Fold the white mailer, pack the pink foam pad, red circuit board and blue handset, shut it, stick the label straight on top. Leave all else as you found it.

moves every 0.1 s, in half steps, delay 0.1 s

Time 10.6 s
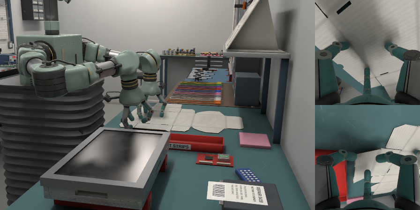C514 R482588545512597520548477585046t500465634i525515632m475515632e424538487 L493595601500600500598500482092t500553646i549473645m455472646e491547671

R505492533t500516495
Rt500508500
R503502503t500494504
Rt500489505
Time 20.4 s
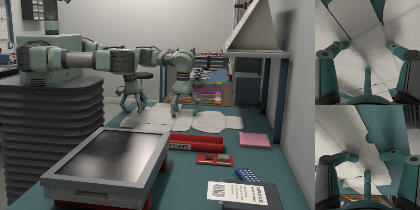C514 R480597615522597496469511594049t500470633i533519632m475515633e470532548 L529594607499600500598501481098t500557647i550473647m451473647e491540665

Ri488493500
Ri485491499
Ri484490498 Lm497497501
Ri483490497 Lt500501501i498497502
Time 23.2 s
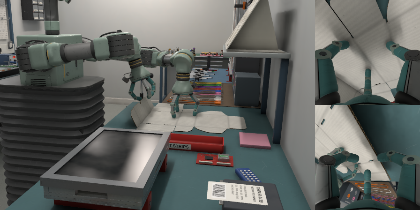C514 R492579613534594493471517594045t500470633i528516632m475515633e468518548 L530595607500600500598500481099t500557646i550474645m448473645e491540666

R575522484499500489500i495498500 Li498498502
R573540483497500487500i496498500 Lm502499501
R544526490498500491500
R494490500500500500500i500499502
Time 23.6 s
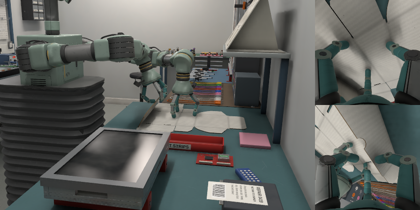C514 R506584610540591492472521594041t500470633i522514631m475515633e469520547 L530595607500600500598500481099t500557646i550473645m448472645e491540666

R459458507502500507500
R452446509503500511500i501500502
R459446507503502511500
R462448508501502511500i501500500
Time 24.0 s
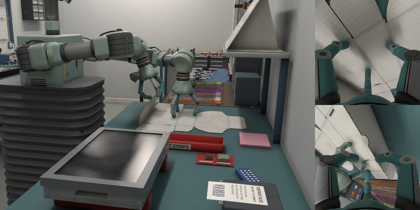C514 R500577611536593493471518594042t500470633i524514633m475515633e468516546 L530595607500600500598500481099t500556646i550473645m448472645e491540666

R471458507502500509500
R484476504i501501499
R496492501
hold
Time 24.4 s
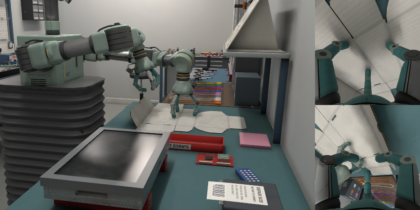C514 R495570612532595494471516594042t500470633i525514633m475515633e467511547 L530595607500600500598500481099t500556646i550473645m448472645e491540666

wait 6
R502500499
hold
hold
R501500498
hold
hold
R505500491498486506500t500496503i507504506m493504506 L494498500501504502500t500492500i489504501m509504501
R507500483497472510500t500490510i514508514m486508513 L494462507t500483499i478511499m520510500
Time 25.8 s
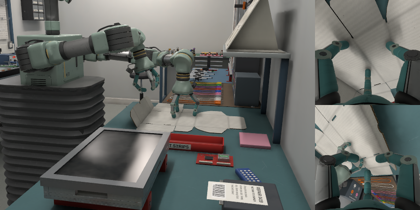C514 R495570612532595494471516594042t500470633i525515632m475515633e467511546 L530595607500600500598500481099t500556646i550473645m448472645e491540666

R508500477497462512500t500479513i517509511m484509511 L497444541491474510500t500473497i468517494m532516496
R503498476497460512500t500478509i518510507m482510507 L498442582478440519500t500472494i468518490m532518491
R500498477495460511500 L497462609473420524500t500474493i473515489m528516489
R502498484495468509500 L499478593478432521500t500503503i506496506m496497504
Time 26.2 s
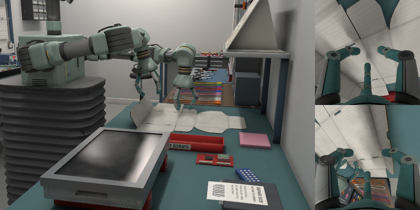C514 R497571608526597498450515586082t500451646i543524645m458525646e466511541 L530588614495600494600505496037t500531644i520489641m477487642e492537675

R502498492498482506500 L500490552488462513500t500503506i509495509m493496508
R500500494t500498500 Lt500505505i508495508m493496507
Lt500498501i500500502m500500502
R497498495500500500500 Lt500497500i499501500m501501500
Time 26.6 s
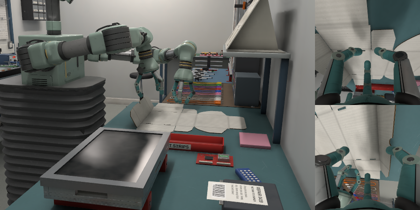C514 R497571606522598500438514577097t500444646i549528646m451528646e465511539 L530585626489598481595516526034t500527647i520488646m479488646e490541689

Lt500488496i487507494m513507495
Lt500496500i499500500m502501500
Lt500494498i492505497m508505497
R496496499500498500500 L496496505498496501500t500503502i506497503m495498503
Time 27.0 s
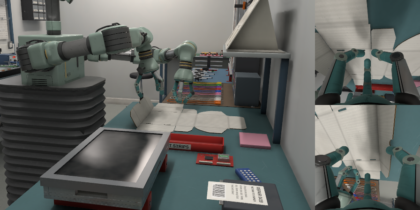C514 R497571606521598500438514577098t500442646i549528646m451529646e465511539 L530585626489598481595516525017t500518645i513492644m486492644e490541689

R495496496499494502500 L497494512495490503500m496498502
R496496491499482504500 L498490539489470509500
R500498484498472508500 L499482570481446516500
R504498478495464509500 L500478596477428523500
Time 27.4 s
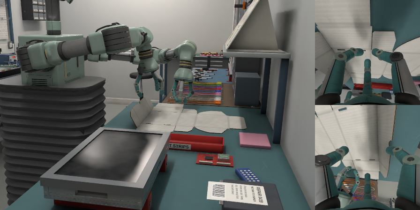C514 R497571605520598500434513574098t500442646i549528646m451529646e465511538 L530584628488597477593519532025t500521647i518490646m482490646e489542692

R506500479495460511500 L498478603474422526500
R506500477496460513500 L491486601475424530500
R507500475496462513500 L479494598475428537500
R506498472497462512500 L467504597474426547500
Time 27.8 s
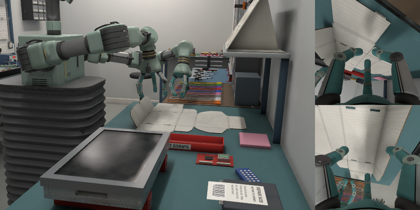C514 R498571602513599502417510554098t500442646i549528646m451528646e464510535 L529581646489589456563540566027t500521647i519489647m482490646e481550712

R505498474497460512500 L459512596472424555500e429564578
R506496472497458512500 L466510571480446542500
R506496471494454513500 L483504533491482516500
R504526478495468509500 L496496501501504498500
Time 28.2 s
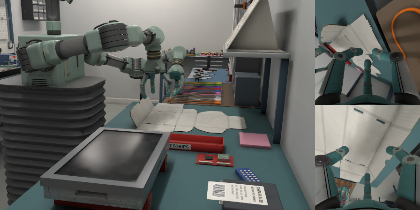C514 R499571597505600502406504534098t500442646i549528646m451528646e463509534 L524582662489578438517563576027t500521647i519489647m482490646e468560727

R501572490499488504500
R498606501
R497610503
R495586503
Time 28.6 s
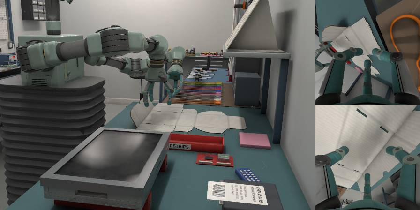C514 R500582594500600500402499518098t500442646i549528646m451528646e464515534 L523582664488577437514564575027t500521647i519489647m482490646e468560727

R496560501
R496542499
R499538498
R497538497
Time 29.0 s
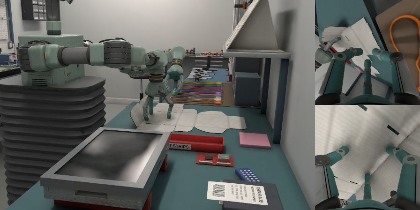C514 R500595595500600500402500518099t500442646i550529646m451529646e465523534 L523582664488577437514564575027t500521647i519489647m482490646e468560727

hold
Ri499500503m498500502
Rt500500501
hold
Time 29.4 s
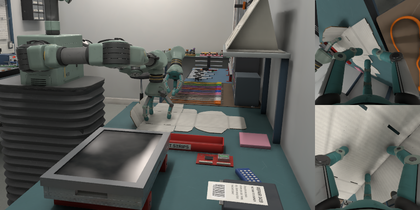C514 R500595595500600501402500518099t500442646i551529645m451529645e466524535 L522582664488577437514564575027t500521647i519489647m482490646e468560727

hold
Rm497499502
L501500496
L502500494
Ri498500503m496499502
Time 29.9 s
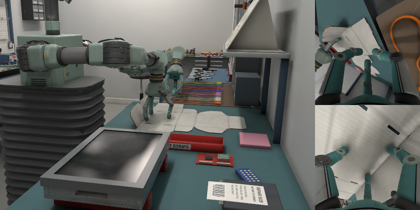C514 R500595595500600500402500518099t500443647i551529646m451529646e466524535 L522582664488577437514564575027t500521647i519489647m482490646e468560727

hold
hold
Rt500499500
Rm495499501
hold
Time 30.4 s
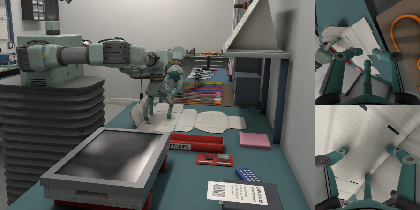C514 R500595595499600500402499518098t500442647i550529647m451529647e466524535 L523582664488577437514564575027t500521647i519489647m482490646e469560727

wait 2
R496538493m494499501 L498526491
R494538490 L498552485
R494538490499502498500 L498560485
Ri499501501 L498544491
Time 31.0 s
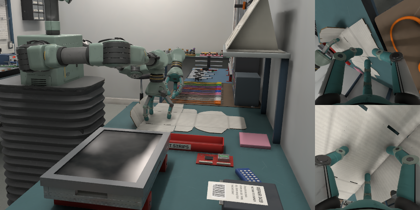C514 R500595595499600500402499518098t500442647i550529647m451528647e466524535 L522587662488577437515564575027t500521647i519489647m482490646e468563726

L498522491
L498506485
L496502476
L493502473t500502500
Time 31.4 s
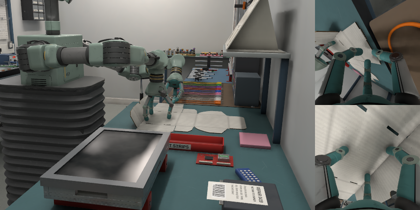C514 R500595595499600500402499518099t500442647i549529646m450529646e466524535 L522593661488577437515564575026t500520646i519489647m482490646e467566725

Ri501501501 L496498478
L497494482498502501500
Ri501501502 L496488484502502501500t500499501
L496482484508502500500t500497500
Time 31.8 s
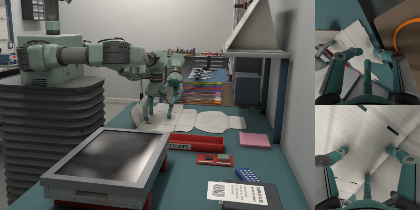C514 R500595595499600500402499518099t500442647i549529646m450529646e465524534 L522592659489577437514564576029t500525647i519489647m482490646e468566724

L495474480513500497500
L494466478515500498500t500492498
Ri502501502 L493462473518502497500t500490498
L493462467519502497500t500488497
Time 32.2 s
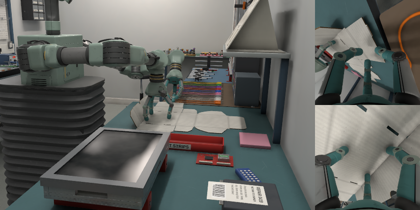C514 R500595595499600500402499518099t500442647i549529646m450529646e465524535 L522588658490582444515557581032t500529648i519489647m482490646e470562724

L490464460519502497500t500487497
Rt500500501 L491468458518500497500t500486496
L491482464511502499500t500485495
Ri503502501 Lt500485495
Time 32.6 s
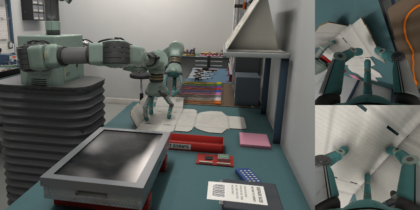C514 R500595595499600500402499518099t500442647i549528647m450529646e465524535 L521581654492590456516545588031t500527648i519489647m482490646e475554720

L496506484499502502500t500488496
hold
Ri504502501 Lt500499500
Lt500503502
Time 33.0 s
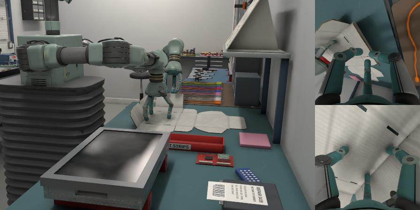C514 R500595595500600500402500518099t500442647i549529646m450529646e465524535 L520579652493591459517542589020t500511642i519489647m482490646e477553718

Rt500500499 Lt500507504
Lt500509505
Lt500510506
Ri505502501 Lt500510505
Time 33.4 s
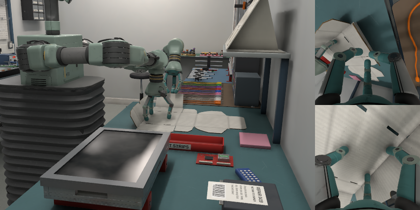C514 R500595595499600500402499518099t500442647i549529646m450529646e465524535 L520579652493591458517542589021t500512642i519489647m482490646e477553719

L497510489t500509504
Lt500506502
Rt500501501
Ri505503502 Lt500496499
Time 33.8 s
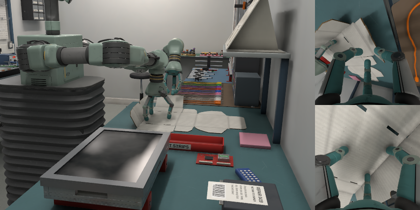C514 R500595595499600500402499518099t500442646i549528646m450529646e465524535 L521579652493591459517542589032t500529649i519489647m482490646e477553719

Ri506503502 Lt500492499
L502498494t500490498
L512472510495500503500t500488498
L535452510489500503500t500489497
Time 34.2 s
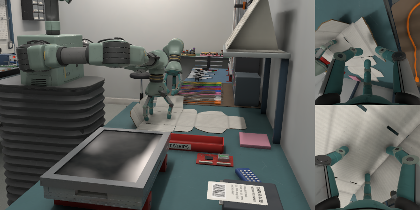C514 R500595595499600500402499518099t500442647i549529647m450529647e466524535 L521579652493591459517542589032t500529649i519489647m482490646e477553718

L569456482478500504500t500496498
Ri507503501m496499501 L589490442467500505500t500501499
L582536413465500507500t500503500
L557562416471500507500
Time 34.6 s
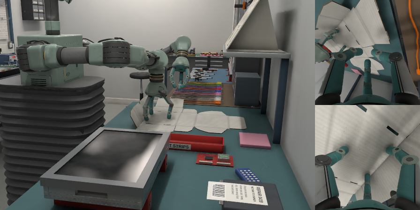C514 R500595595499600500402499518099t500442647i549529647m450529647e466524535 L531573648490585448516553583025t500519646i519489647m482490646e481549712

Ri508503501 L528550445
L510522478494498500500
hold
hold
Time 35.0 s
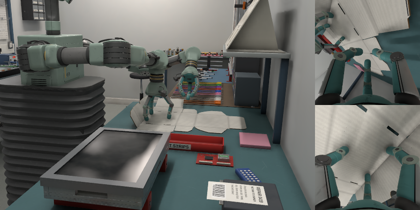C514 R500595595499600500402499518099t500443647i549529647m450529646e466523535 L539581637487577437514564576027t500522646i519489647m482490646e484554701

hold
Ri509503500
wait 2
R494538492501500498500m496498501 L496530493e494526492
Rt500500499 L494560490
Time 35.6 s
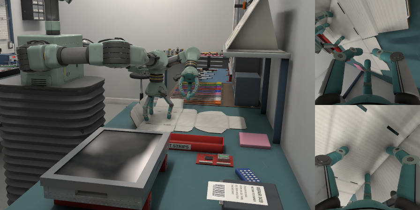C514 R500595595499600500402499519099t500443647i549529646m450529647e466524535 L539581637488577437514564575027t500522646i519489647m482490646e484555702

R493538494 L495568488500500500500
Ri510503501 L498548491
R493538494499500498500 L497524489
Rt500501501 L496506484
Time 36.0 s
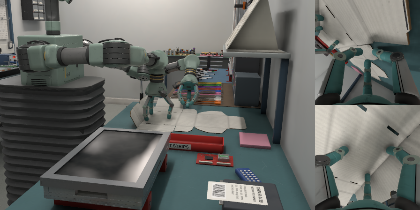C514 R500595595499600501402499518099t500442646i549529646m450529646e465524535 L538592636488577437514564575027t500522646i519489647m482490646e482562700

L496502478t500501501
L494502476
L497498482
Ri510504501 L497492487498500501500t500501501
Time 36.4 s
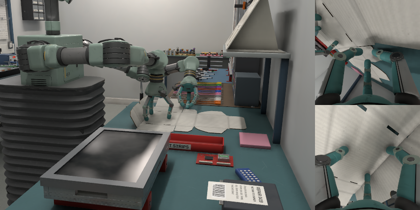C514 R500595595499600500402499518099t500442646i550528646m450529646e466524535 L538593634489577437514564576027t500521646i519489647m482490646e482563699

L497484487502500501500
L496476484507500498500
L495466482511500497500
L496460478513502497500t500494498
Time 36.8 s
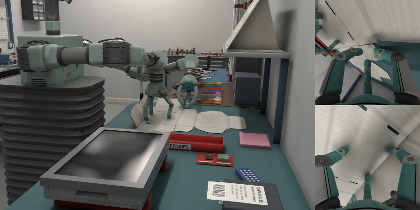C514 R500595595499600500402499518099t500442647i550529646m451529646e465524535 L538590632489578439514562577030t500526648i519489647m482490646e483561699

L494460469515502498500t500493498
Rm495499501 L491458458518502497500t500492498
L487454442520500495500t500491497
Ri510504501 L488452440519500497500t500490497
